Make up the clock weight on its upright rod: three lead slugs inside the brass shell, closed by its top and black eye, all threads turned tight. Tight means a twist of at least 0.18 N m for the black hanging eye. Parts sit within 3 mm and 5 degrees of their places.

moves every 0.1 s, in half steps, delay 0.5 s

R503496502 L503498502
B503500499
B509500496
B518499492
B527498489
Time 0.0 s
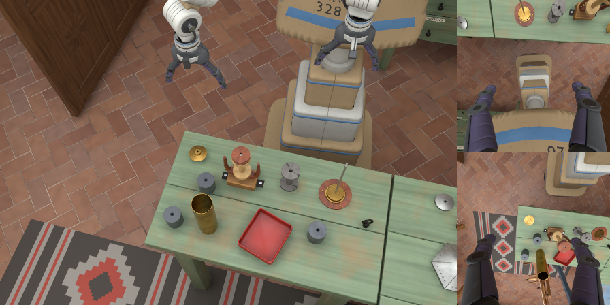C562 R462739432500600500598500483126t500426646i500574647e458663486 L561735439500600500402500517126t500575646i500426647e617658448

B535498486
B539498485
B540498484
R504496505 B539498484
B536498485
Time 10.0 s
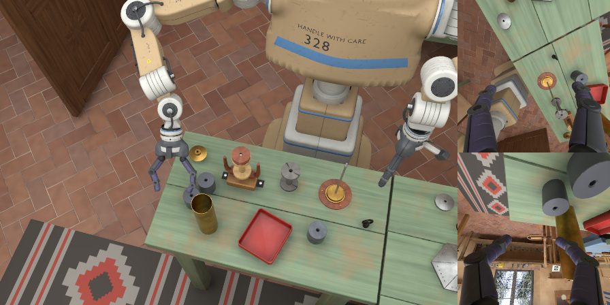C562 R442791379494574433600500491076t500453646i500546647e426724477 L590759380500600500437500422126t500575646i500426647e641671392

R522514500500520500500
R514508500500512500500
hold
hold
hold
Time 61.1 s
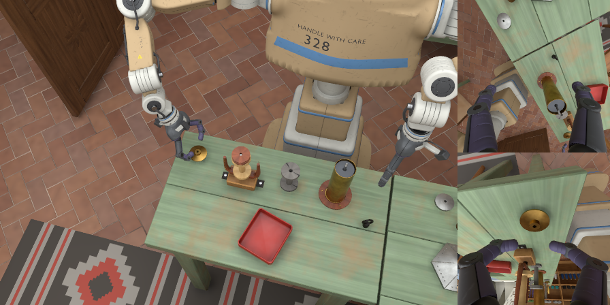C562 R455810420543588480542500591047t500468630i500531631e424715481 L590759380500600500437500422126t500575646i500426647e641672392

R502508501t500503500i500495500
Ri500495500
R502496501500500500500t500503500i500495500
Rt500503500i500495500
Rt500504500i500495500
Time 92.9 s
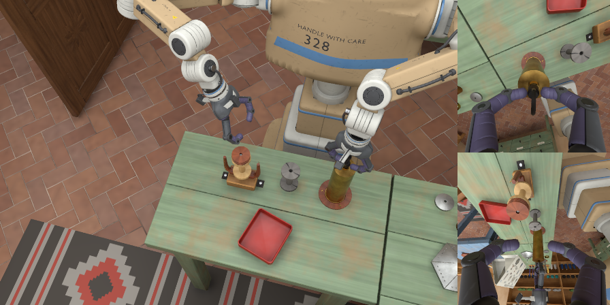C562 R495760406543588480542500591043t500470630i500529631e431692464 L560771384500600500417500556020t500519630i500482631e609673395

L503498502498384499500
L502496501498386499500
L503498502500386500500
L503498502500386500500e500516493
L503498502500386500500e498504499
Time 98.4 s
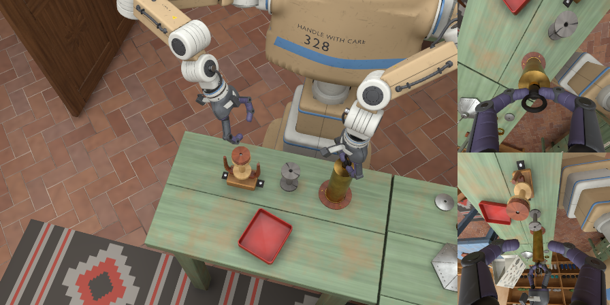C562 R495760406543588480542500591043t500470630i500529631e431692464 L560771384500600500475500597012t500515630i500486630e606669399

Lt500490493i500518489
Lt500491495i500515492
L503496502500494500500t500497498i500505497
L503496502500484500500t500501500i500499500
L504496501502458501500t500503500i500497500
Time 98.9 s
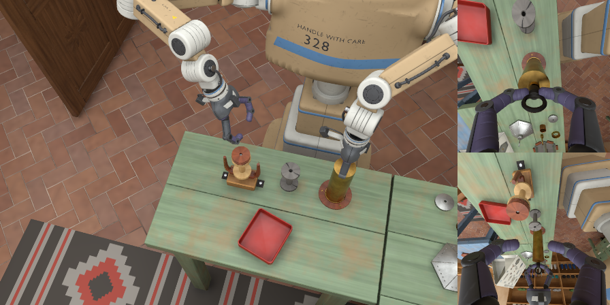C562 R495760406543588480542500591043t500470630i500529631e431692464 L560771384500600500539500592012t500515630i500486630e604666402

L504498501500430500500t500503500
L503498502500406500500
L501498503500394500500i500499500
L502498501500388500500
L503498502500384500500
L503498502499384502500e507516486
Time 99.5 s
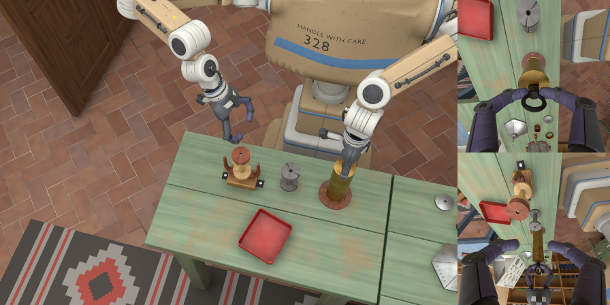C562 R495760406543588480542500591043t500470630i500529631e431692464 L560771384500600500526500597016t500517630i500484631e605667402

L503498502498384499500
L503498502500386500500
L502496501500384500500
L503498502500384500500
L503498502500384500500
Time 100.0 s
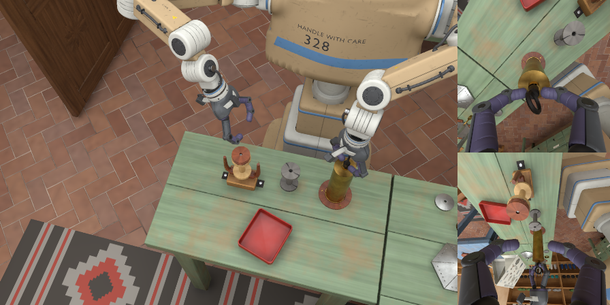C562 R495760406543588480542500591043t500470630i500529631e431692464 L560771384500600501445500584019t500519630i500483630e608671396

L503498502500386500500
L503498502500386500500
L502498501500384500500e496516492
L502498501501384498500
L502498501500386500500
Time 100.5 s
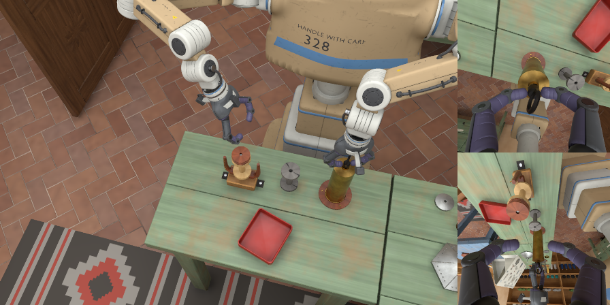C562 R495760406543588480542500591043t500470630i500529631e431692464 L560771384500600500400500494020t500519630i500483630e610676393

L503498502500386500500
L503498502500386500500e496504499
L503498502500388500500
L503496502500386500500e495496504
L503498502500384500500
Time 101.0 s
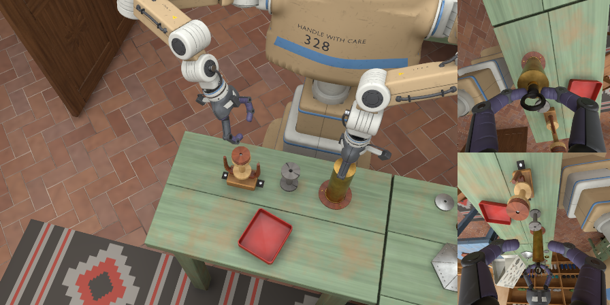C562 R495760406543588480542500591043t500470630i500529631e431692464 L560771384500600500465500406020t500519630i500483630e611681389

L503498502500384500500e496500502
L502498501500384500500
L503496502500386500500e496496502
L503498502500384500500
L503498502500386500500e499496502
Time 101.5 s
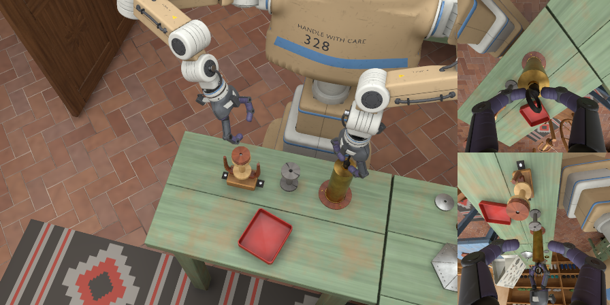C562 R495760406543588480542500591043t500470630i500529631e431692464 L560771384500600500562500422020t500519630i500483630e612683388

L502498501500384500500
L503496502500386500500e501510496
L503498502499392502500
L503498502499430502500
L503498502500472500500
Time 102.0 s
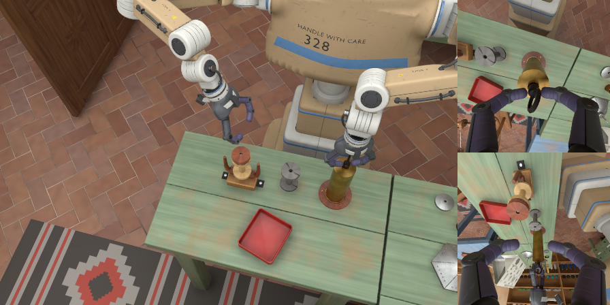C562 R495760406543588480542500591043t500470630i500529631e431692464 L560771384501600500600499505020t500519630i500483630e611683388

hold
hold
L503498502500504500500t500494500i500505500
L503498502500508500500
L502498501500516500500t500499500i500505500
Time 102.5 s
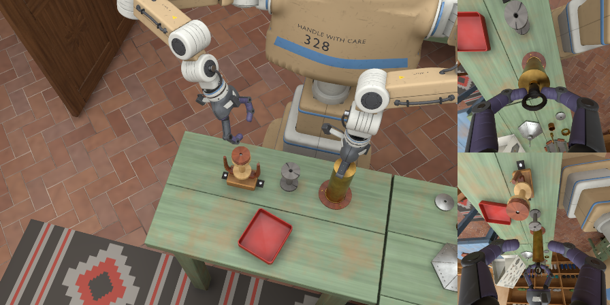C562 R495760406543588480542500591043t500470630i500529631e431692464 L560771384500600500548500588020t500519630i500483630e612685387

L502498501500528500500t500498498i500505497
L502498501500554500500t500491494i500515491
L503498502500584500500t500484490i500522484e496482509
L503496502499606502500t500483489i500523483
L503496502499616502500t500483489i500524483
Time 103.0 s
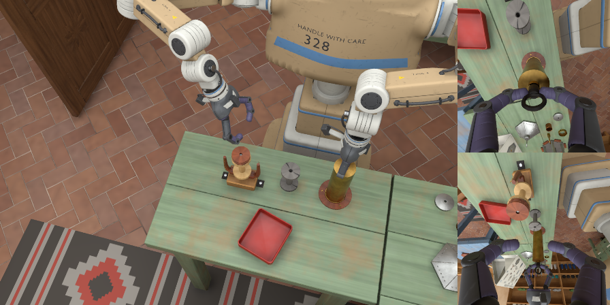C562 R495760406543588480542500591043t500470630i500529631e431692464 L560771384500600500549500587015t500516631i500485631e612685387

L502496501500622500500t500483489e494478513
L502496501501622498500i500525483
L502496501500622500500
L502496501500622500500e491478516
L502496501500624500500
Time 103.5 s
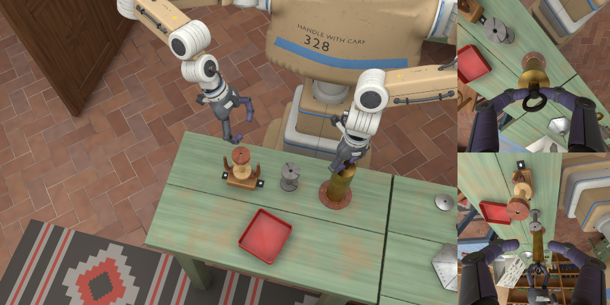C562 R495760406543588480542500591043t500470630i500529631e431692464 L560771384500600500588500547012t500515629i500487630e611682389

L501496503500622500500
L501496503500620500500
L503496502500622500500e489478519
L502496504499622502500
L501496503499622502500
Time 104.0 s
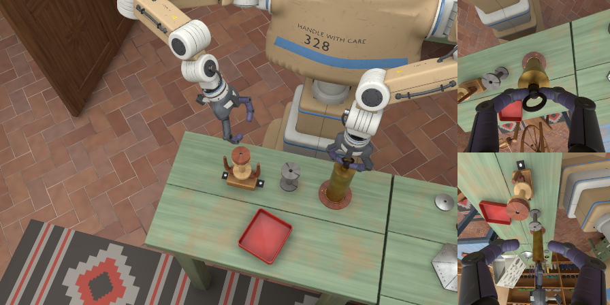C562 R495760406543588480542500591043t500470630i500529631e431692464 L560771384500600500582500442012t500515630i500487630e610677392

L502496504500622500500
L502496504500620500500e492494509
L502496504499622502500e498502499
L503496502499622502500
L503496502500622500500e498502499
